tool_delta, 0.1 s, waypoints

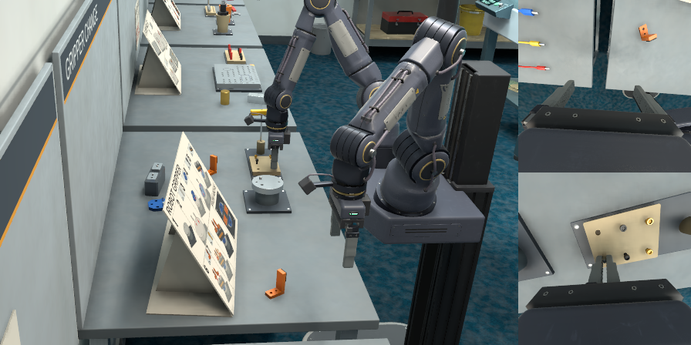R 90 884 1896, 0 100 0, 3 0 100, 7. L 204 715 1151, 0 100 0, -11 0 99, 110. Base. Camera 921, 2 43 90, 100 -5 0

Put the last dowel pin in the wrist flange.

R500490450500500500493 L500500500500500500500
